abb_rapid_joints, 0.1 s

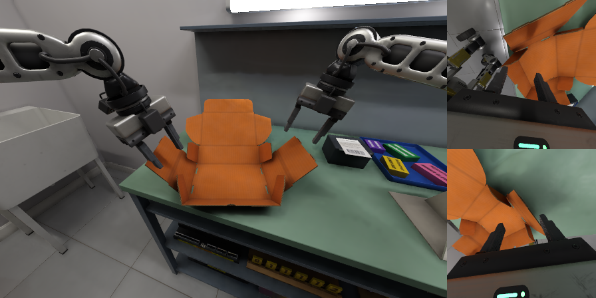R joints 111 46 -97 82 -67 90 -118, 507 -226 1036, 6 24 -97, -43 -87 -24, 73. L joints 126 47 -110 110 -62 72 -68, 417 132 1028, 10 -27 -96, 79 -56 24, 56. Torso joints 349. Base. Head 0 34. Camera 128 0 1240, 82 0 -57, 0 -100 0
T_ROB_R: MoveAbsJ [111.2,46.4,-96.6,81.8,-67.5,90.0,-117.8], vmax, fine, tool0;
T_ROB_R: g_MoveTo 72.9;
T_ROB_L: MoveAbsJ [125.9,46.5,-109.9,109.7,-61.6,72.5,-68.4], vmax, fine, tool0;
T_ROB_L: g_MoveTo 56.1;
Set_torso [348.9];
Set_base [0.0,0.0,0.0];
Set_head [-0.1,34.5];

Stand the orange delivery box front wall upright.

T_ROB_R: MoveAbsJ [113.1,40.9,-99.2,78.8,-69.9,93.2,-106.3], vmax, fine, tool0;
T_ROB_R: g_MoveTo 78.4;
T_ROB_L: MoveAbsJ [130.2,43.7,-112.8,121.2,-69.6,64.6,-37.7], vmax, fine, tool0;
T_ROB_L: g_MoveTo 57.6;
Set_head [0.0,34.3];
